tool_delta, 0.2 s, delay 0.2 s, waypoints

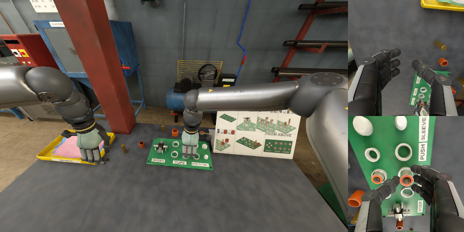R 75 508 369, 0 100 0, -10 0 -99, 24, tips 0 -20 145, 23 18 146, 0 21 147, -23 17 146. L -282 405 276, 0 100 0, 9 0 100, 23, tips 0 21 145, 23 -19 146, 0 -19 146, -23 -19 146. Base. Head 6 37. Camera 560, 0 61 79, 100 0 0

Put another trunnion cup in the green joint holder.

R489498508500500500485t500502499i500500500m500496499r500499500 L500500500500500500501t500500500i500501500m500500500r500500500 B500500500 E499502
